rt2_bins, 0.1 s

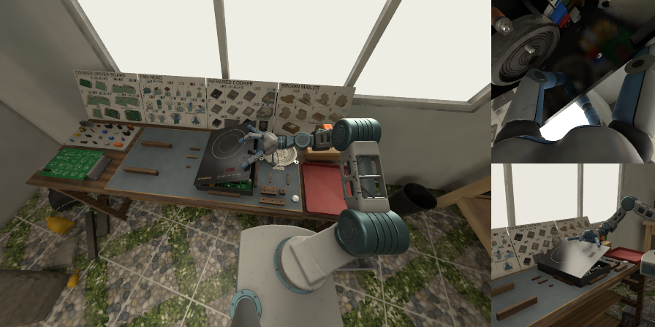R 527 203 179, 6 98 -20, 1 20 98, 34, tips 0 -30 159, 124 0 138, 0 23 158, -123 0 140. Base. Head 3 55. Camera 12 166 764, 57 3 -82, 5 -100 0

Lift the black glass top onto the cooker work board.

0 128 130 134 128 128 128 222 128 129 127 128 128 128 128 128 128 127 128 127 128 128 128 128 128
